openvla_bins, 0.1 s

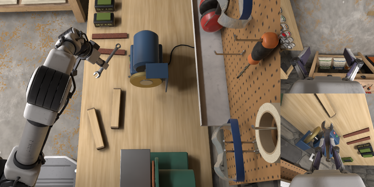R -153 -119 1151, 39 29 87, -75 -45 48, 13. L -872 -233 1292, 4 34 94, -100 1 4, 96. Camera 2200, -4 -34 -94

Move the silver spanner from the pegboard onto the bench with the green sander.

120 132 145 125 118 119 0 128 128 128 128 128 128 255
